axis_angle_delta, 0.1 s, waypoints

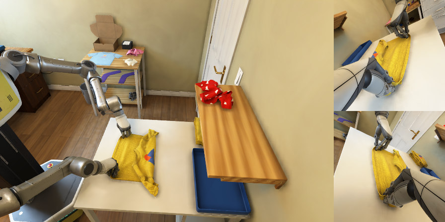R 651 -137 798, 0 0 -100, 64 76 0, 0, tips 17 43 136, 26 54 136, 7 55 136, -11 51 131. L 663 131 798, 0 0 -100, -65 76 0, 0, tips 17 -44 135, 26 -55 136, 5 -54 135, -11 -52 131. Base. Camera 946 -632 1697, -1 76 -65, 100 4 4

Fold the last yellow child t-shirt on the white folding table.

right position: 0.5 -0.1 2.0; rotation: -0.77 0.47 -0.43 0.4; thumb: 0.6 4.5 -2.4; index: -0.8 -2.4 -1.2; middle: -0.2 -1.4 -0.7; ring: 0.0 0.0 0.0
left position: 0.4 0.2 2.0; thumb: 0.5 -4.1 -2.3; index: -0.7 2.4 -1.3; middle: 0.1 1.3 -0.7; ring: 0.0 0.0 0.0
base: 0.0 0.0 0.0
